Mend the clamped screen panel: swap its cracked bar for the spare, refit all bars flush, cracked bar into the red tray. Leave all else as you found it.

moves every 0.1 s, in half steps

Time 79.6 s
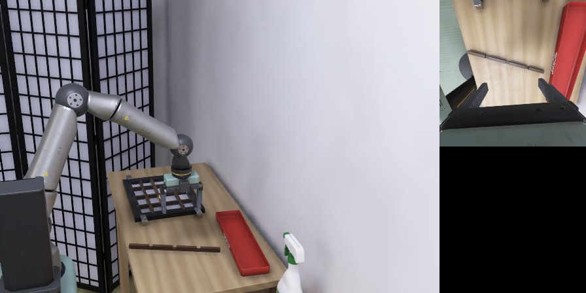C521 R469698604500600500595500532110e392597581

R500500500500500500460
R495502514500508500460
R486506537500520500460
R475510564500534500500
R467512585500548500500
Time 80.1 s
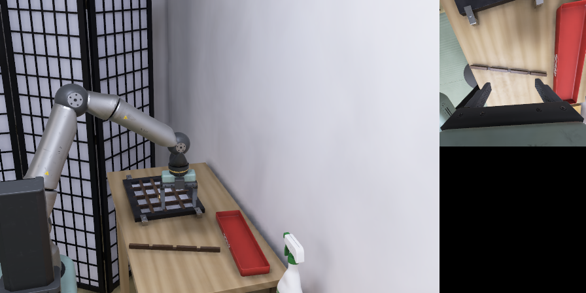C521 R465699614500600500599500512080e390598584

R463514597500556500460
R463514602500558500460
R461514600500558500500
R461514600500558500500e471534560
R462516599500558500500e469540562
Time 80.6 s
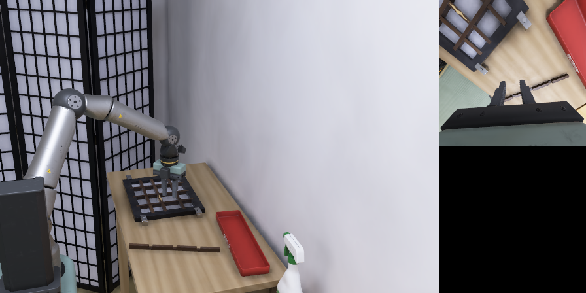C521 R455703641500600499591500458030e383606600

R463516602501558498500e472542559
R461514600503558500500e473544554
R461514600502558501500
R464516600500558500500
R464516600500558500500
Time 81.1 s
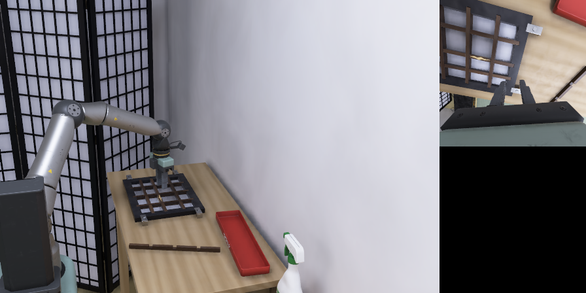C521 R444707669500600499555499416030e376619616

R461514600500550500500
R462514599501540498500
R466514587503526500500
R474510570
R485508544
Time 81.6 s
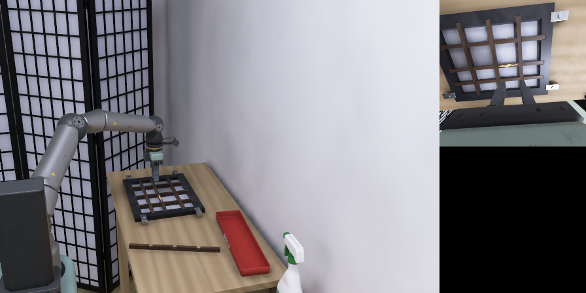C521 R435710692500600500531500405030e375634626

R494506518
R500504503
hold
hold
hold
R502512487
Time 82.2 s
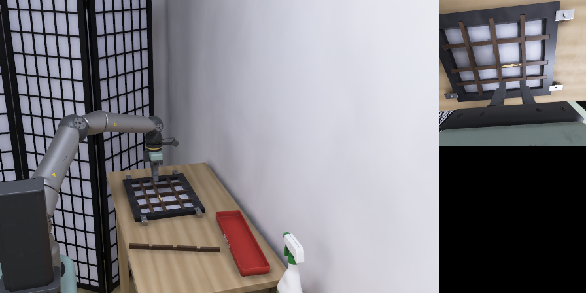C521 R435711693500600500532500405030e376636627

R503528472e484496501
R504544461e483496500
R505558456
R505568466
R500574483
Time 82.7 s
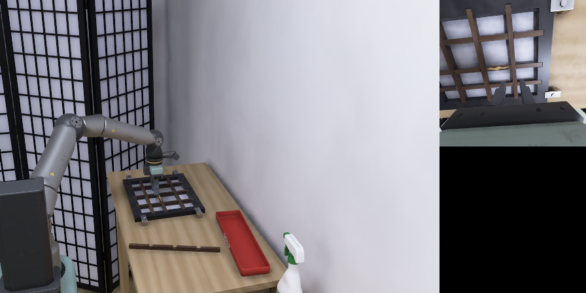C521 R436725684500600500532500405030e373635627

R499568494
R502552497
R500534500
R500518500
R500508500
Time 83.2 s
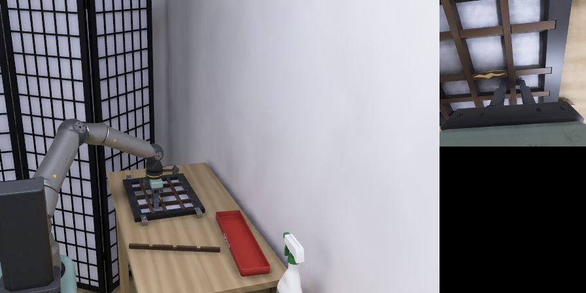C521 R436737683500600500532500405030e374640629

hold
hold
R500498500500500500470
hold
hold
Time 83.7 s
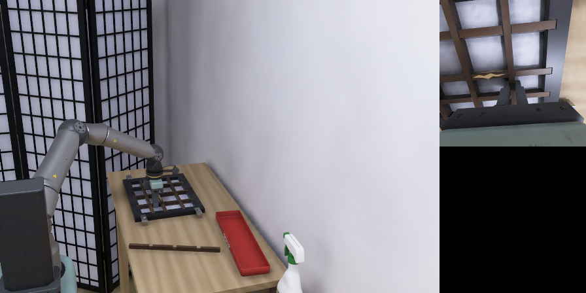C521 R436737683500600500532500405011e374640629

R500500500
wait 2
R500492500
R500484500
R500474500
R501466498
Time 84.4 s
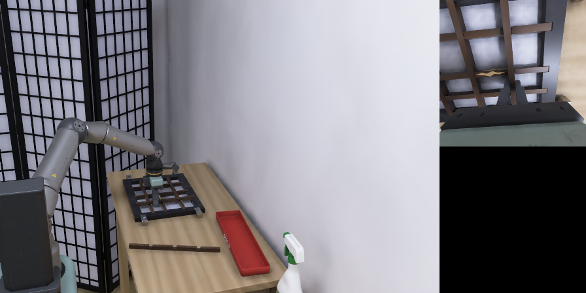C521 R436733683500600500532500405011e374639628

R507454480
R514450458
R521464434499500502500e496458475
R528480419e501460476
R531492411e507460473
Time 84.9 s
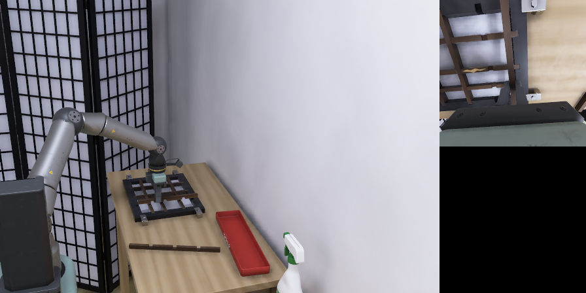C521 R441724668500600500532500405011e373628622

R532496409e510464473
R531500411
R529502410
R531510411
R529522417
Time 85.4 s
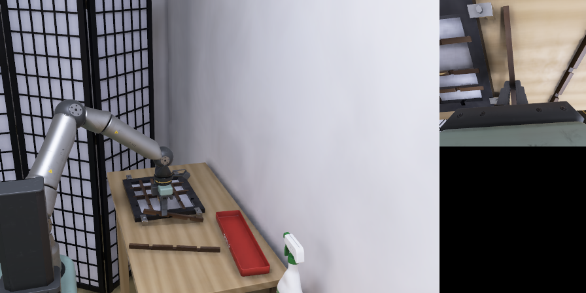C521 R450726643500600500532500405011e378619615

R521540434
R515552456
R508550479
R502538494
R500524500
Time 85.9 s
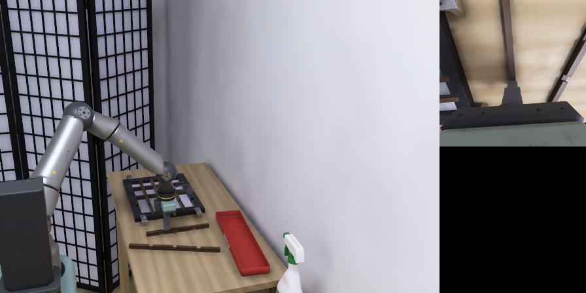C521 R453735635500600500532500405000e385621615

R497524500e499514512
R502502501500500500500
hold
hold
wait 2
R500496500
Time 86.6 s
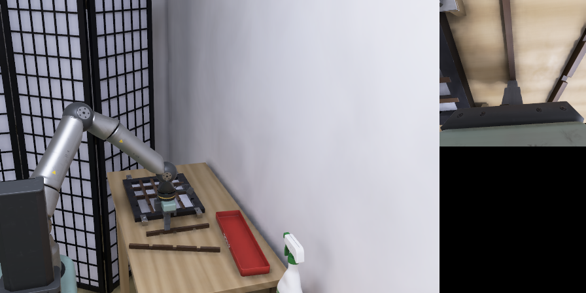C521 R453735635500600500532500405000e384621615

R500488500500500500530
R500480500
R498472506
R489464529
R481460556
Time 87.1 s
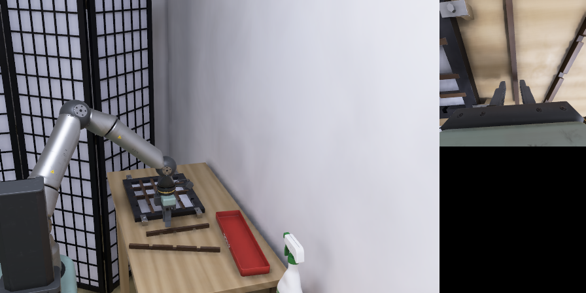C521 R452729637500600500532500405030e382619614

R472472579
R469488594
R464496600
R467498600
R467502600
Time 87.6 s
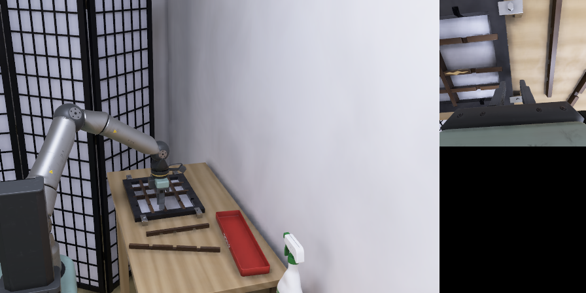C521 R443725662500600500532500405030e375625620

R467502600
R465500601
R464502600
R465506598e500560534
R467512595
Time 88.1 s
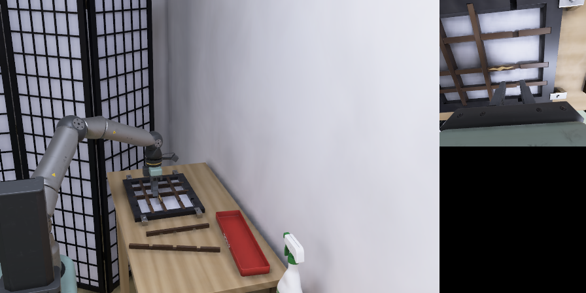C521 R434725690500600500532500405030e374638628

R472532581
R481546560
R490546535
R497534510
R501524498
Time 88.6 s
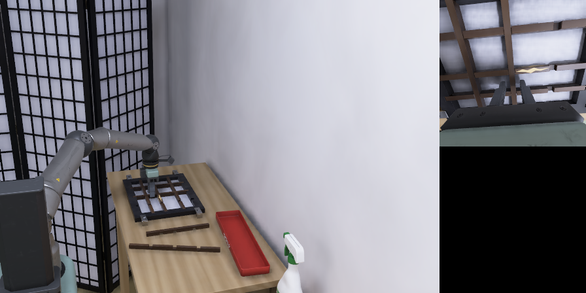C521 R429735703500600500532500405030e377652634

R500516500
hold
hold
R501500498500500500470
hold
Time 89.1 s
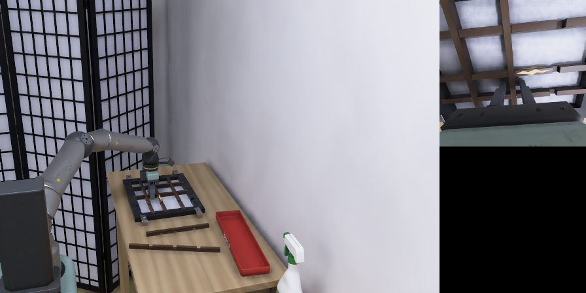C521 R429738703500600500532500405022e377653634

hold
R500500500
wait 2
R500492500
R500484500
R500472500
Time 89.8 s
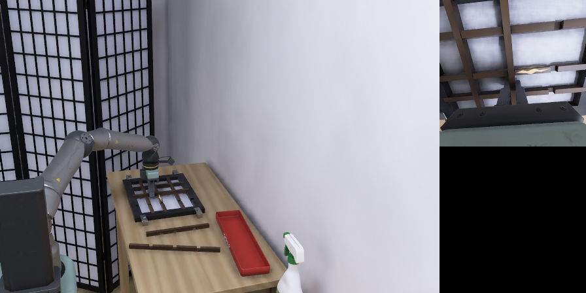C521 R429735703500600500532500405011e377652634

R501464496
R507454473
R516452447
R525464422
R533482405e483440473
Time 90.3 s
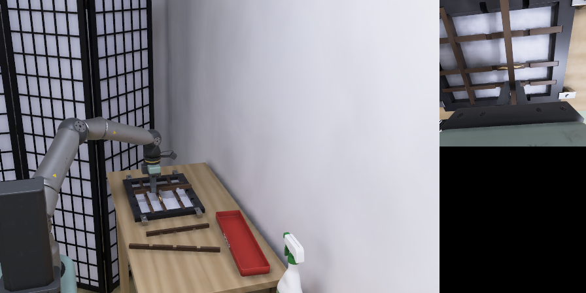C521 R433725690500600501532501405011e374639629

R533492398
R534498396
R535500394
R534500396
R533506398
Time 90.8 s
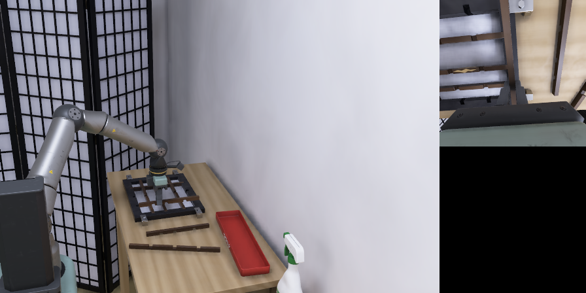C521 R443724661500600501532501405011e374624620

R532518402
R525540422e520496493
R517556446
R510554473
R503538492
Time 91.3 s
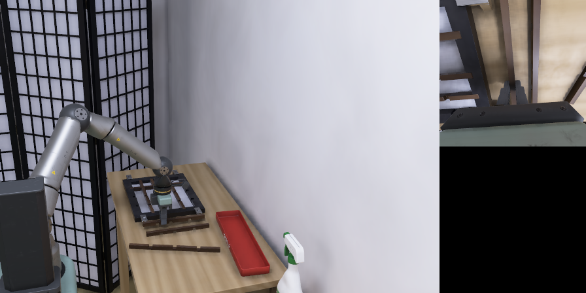C521 R448736646500600500532500405011e380623618

R498524499
R500514500
R500506500
R499502502
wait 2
R499502502500500500519
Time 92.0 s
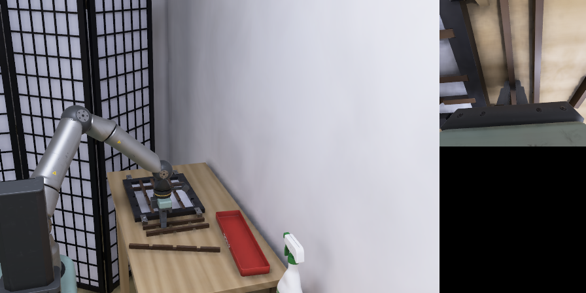C521 R448739646500600500532500405011e381625619

hold
hold
hold
R500490500
R500474500
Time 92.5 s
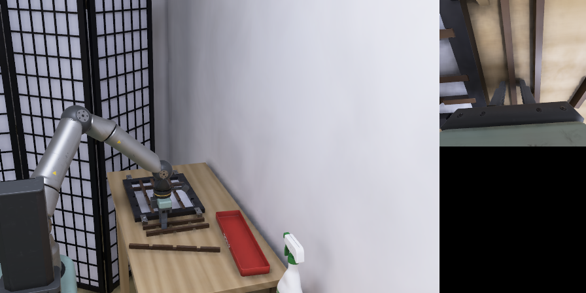C521 R448738646500600500532500405030e381625619

R497456510
R492442531501500496500
R483446557502500491500
R475466581503500490500
R470486595503500490500e457524525
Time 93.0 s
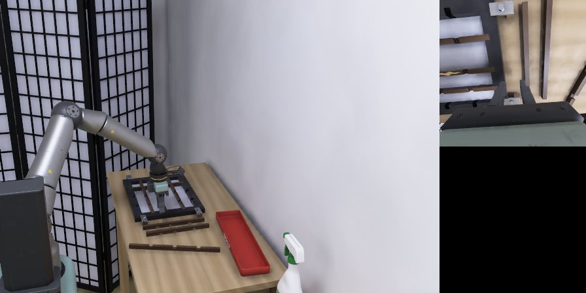C521 R445726658505600501532500405030e373622618

R468496601504500488500e458536531
R467498602505500486500e461538529
R469500599505500486500e467542528
R468500601505500489500e471546529
R468500601505500489500
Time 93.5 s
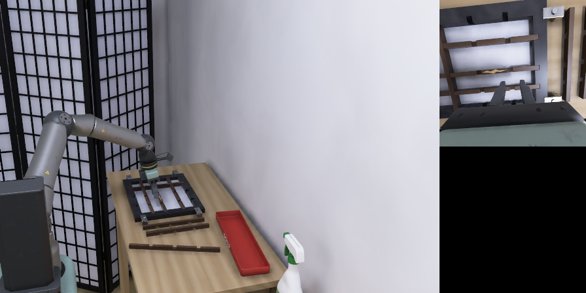C521 R435725685516599505532500405030e363633626

R470500602505498486500
R468500601505498486500
R468502601505500486500
R471506600505500486500
R474520590505500489500
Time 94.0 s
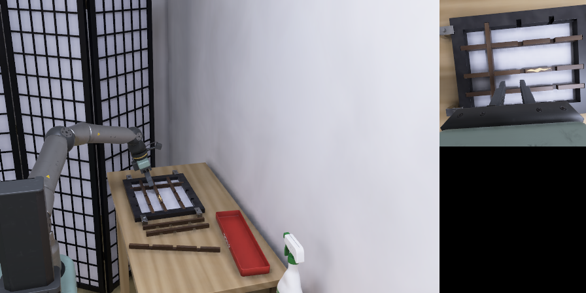C521 R427725713529595509532499405030e362650634

R477540572505500494500
R486548547504500495500
R496542519
R500528503
R502520501
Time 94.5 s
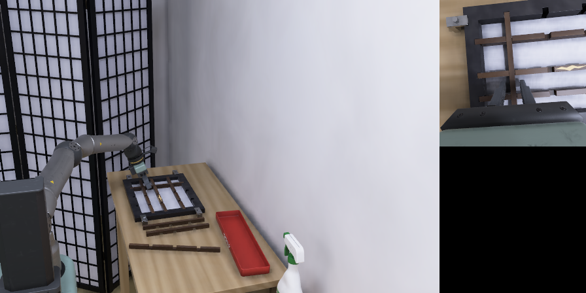C521 R423735724533594511532500405030e365664637

R500514500
hold
hold
hold
R502500501500500500470
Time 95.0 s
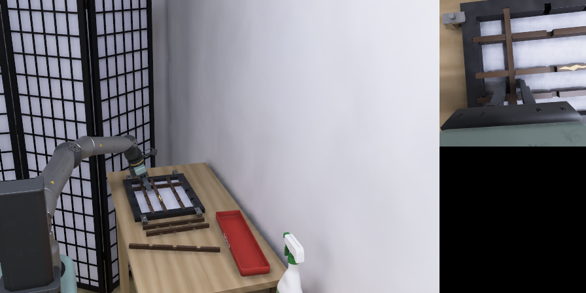C521 R423737724532594511532500405030e365665637

hold
R501500498
hold
hold
hold
R500492500
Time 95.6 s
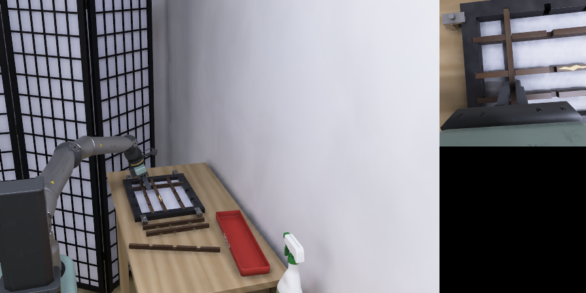C521 R423737724532594511532500405011e365665637

R500482500
R500474500
R500466497500498500500
R500456480500488500500e471454489
R498450456500478500500
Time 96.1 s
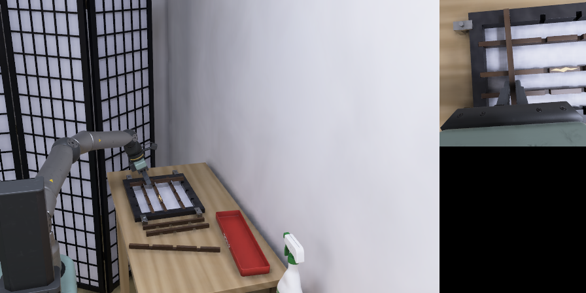C521 R423729722532594512536500407011e363658636

R494462434500464500500
R495480419497454500500
R494494414497450500500
R492500412500450500500
R491500411500450500500
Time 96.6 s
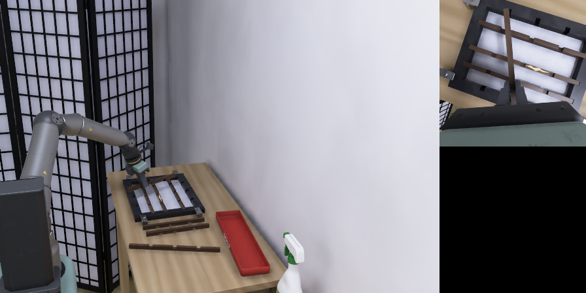C521 R422724701524594525571501429011e357629623

R491500411497450500500
R492500412497450500500
R492500412497448500500
R492500412500448500500
R492500412500448500500
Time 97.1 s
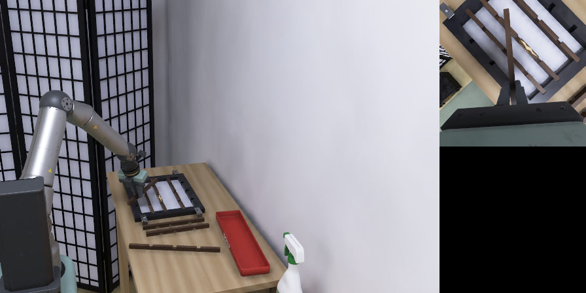C521 R419724677510594533596500471011e372608604

R491500411499448502500e557458435
R491502411499450502500
R492510412499450502500
R493520415499450502500
R492540432500458500500
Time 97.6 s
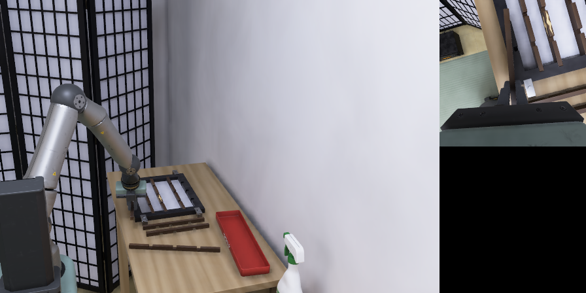C521 R417726652493594534598500519011e388599588

R495556452500472500500
R499552474499486502500
R500538493
R500524500
R502514501
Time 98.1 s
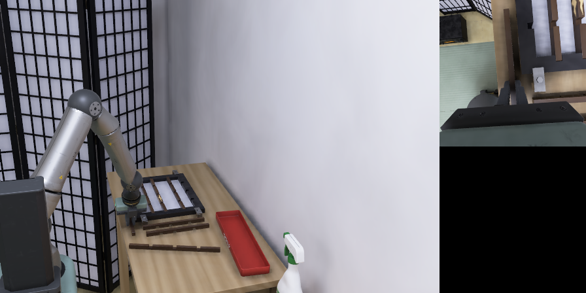C521 R417737646489594532595501532011e398604590

R500506500
hold
hold
R500500500
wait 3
R500500500500500500519
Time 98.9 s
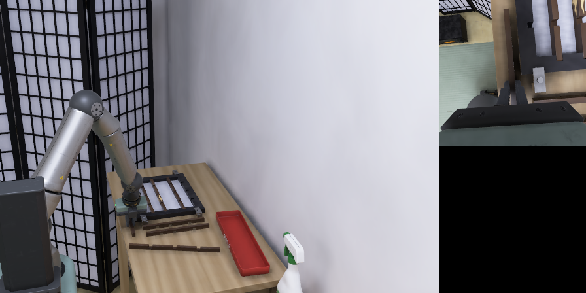C521 R417738646489594532595501532011e399604590

hold
hold
hold
R500494500
R500480500
R502462507498498499500
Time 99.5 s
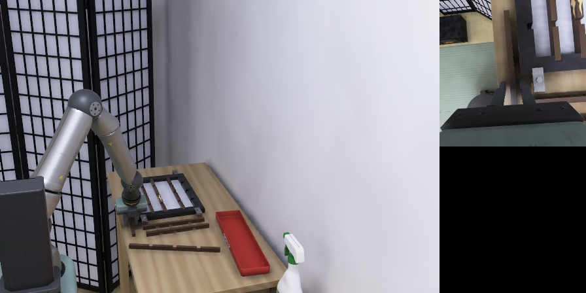C521 R417736646489594532595501532030e397603589

R510446527495498496500
R519446551491500496500
R527464575485500497500
R535484590484500495500
R538494597483500493500
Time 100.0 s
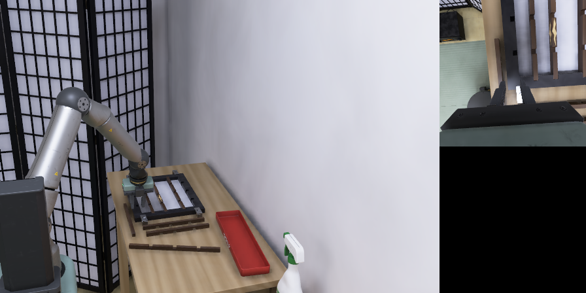C521 R423725662492597523595501532030e387605598

R538500597483500493500
R538502597482500494500
R538504597484502495500
R537506599485500494500
R534516592488500493500
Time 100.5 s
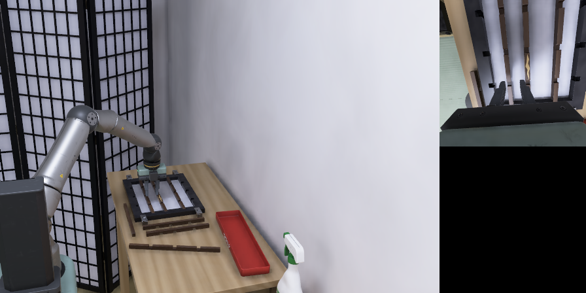C521 R433726688497600506595501532030e387627619

R529536576489500495500
R523546554492500497500
R510544527
R502530507
R500520500
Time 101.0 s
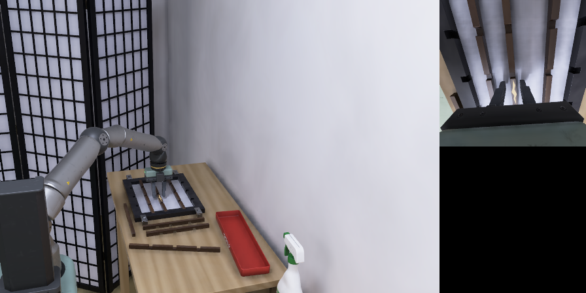C521 R437736700500600499595501532030e392647629

R502514501
hold
R500500500
R500500500501500498470
hold
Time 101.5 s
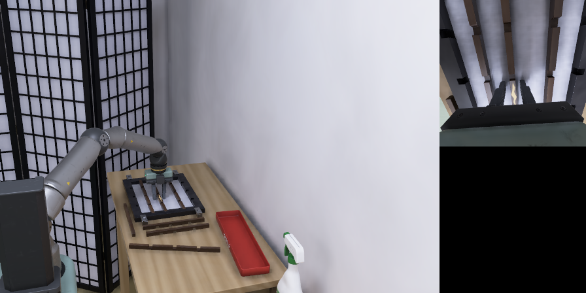C521 R437738700500600500595500532019e392647629

R500498500500500500500
hold
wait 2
R500492500
R500484500
R498474499
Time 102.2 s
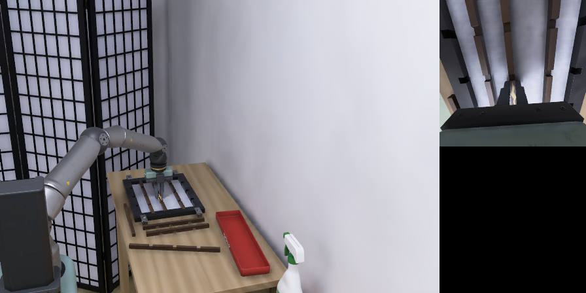C521 R437736700500600500595500532011e392647629

R502466497
R516450482
R536442464e505460479
R557458443500502500500e516458475
R568480431e526464472
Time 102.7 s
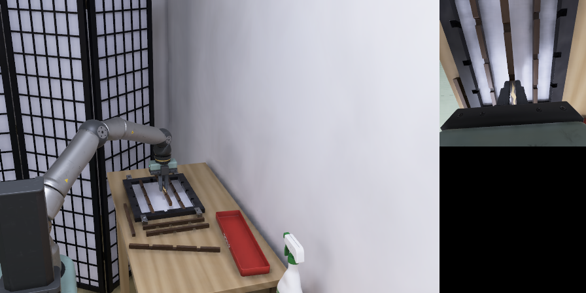C521 R445724693500600500595500531011e393638624

R577492422499502502500
R577498422
R577500422500502500500
R575500421
R577498422498504499500
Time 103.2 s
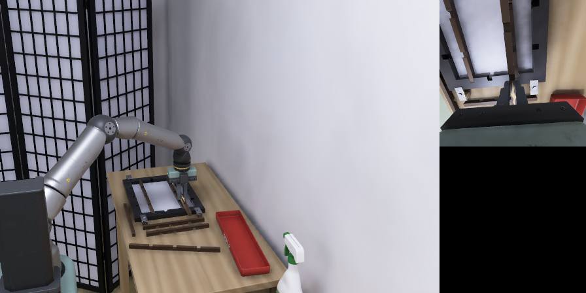C521 R466723672499600500595500530011e404631615

R577498422
R577500422500502500500
R577500422
R576500424500502500500
R577500422e541508475
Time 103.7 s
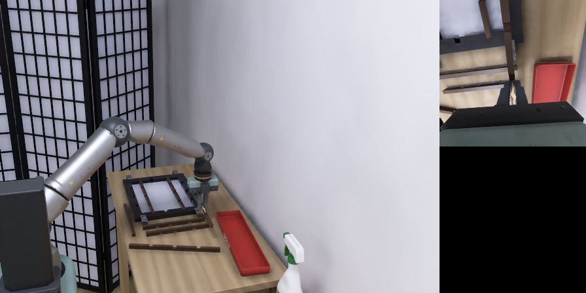C521 R487723650500600500596500528011e416630607

R577500422500504500500
R576500424
R577500422
R577500422501502498500
R577502422
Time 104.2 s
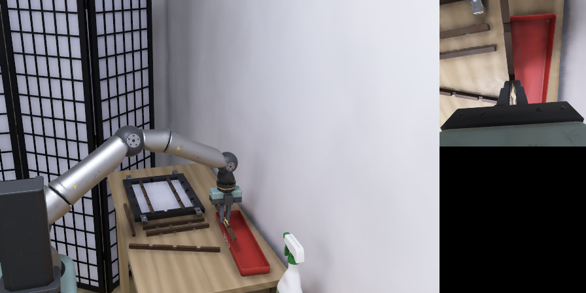C521 R509723629500600500597500525011e429635598

R573504424498502499500
R561514438
R545518456500502500500
R522512477
R508504493
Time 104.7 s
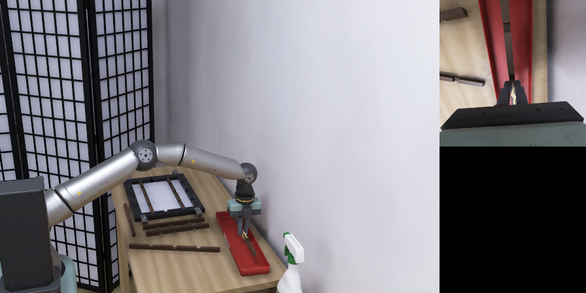C521 R523726614499600500597501524011e440643590

hold
hold
R498518503
R495538506
R497550508500502500500
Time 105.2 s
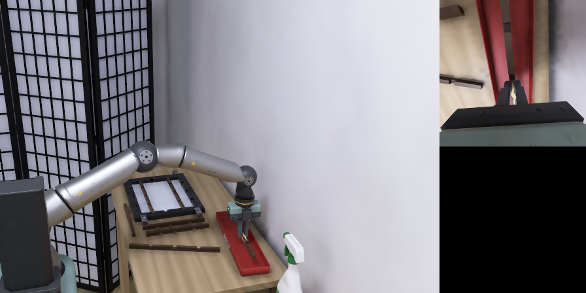C521 R523730615500600500597500524011e440645591

R498546503
R499534502
R500520500
hold
R500502500
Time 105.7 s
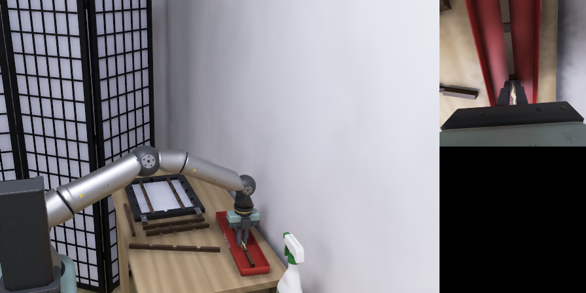C521 R523738615500600500597500523011e441648591

hold
hold
R500502500500500500519
hold
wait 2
R500492500
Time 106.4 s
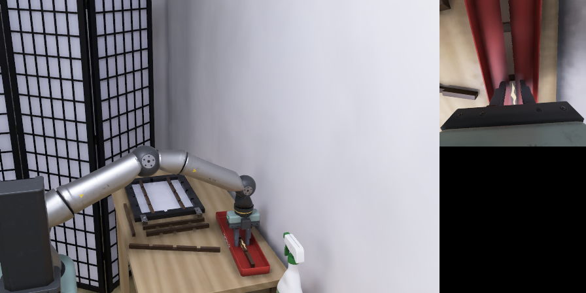C521 R523738615500600500597500523030e441648591

R500480500
R500468500
R500462500
R487456498500492500500
R465448494500478500500e466440502
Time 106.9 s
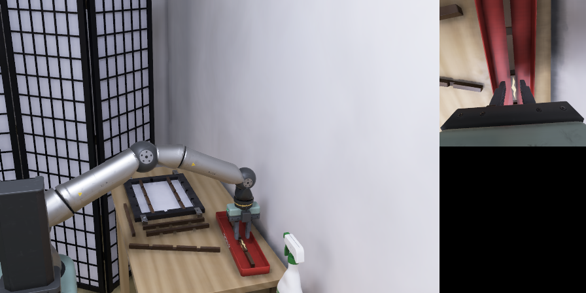C521 R522729615500600500597500525030e439643591

R442452492500460500500
R421470489500444500500
R409486485500436500500
R405496485500432500500
R405500485499432502500
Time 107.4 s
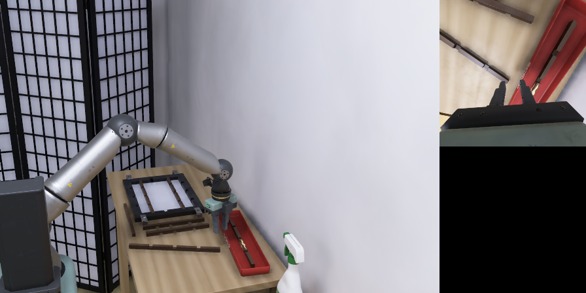C521 R500722612501600500571499571030e424620587

R405500485499432502500
R405500487499432502500
R405502485499432502500
R413506486500440500500
R429510488500454500500
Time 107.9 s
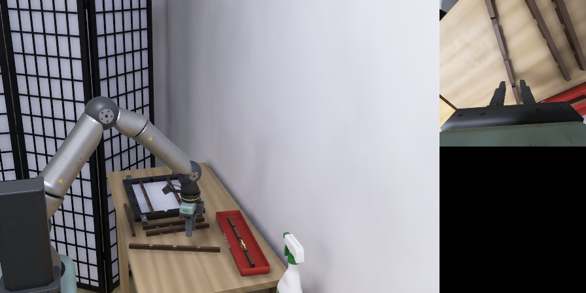C521 R474723608501600500515500599030e412605578

R453512493499472502500
R480508497
R497504500
hold
R500502500500500500500
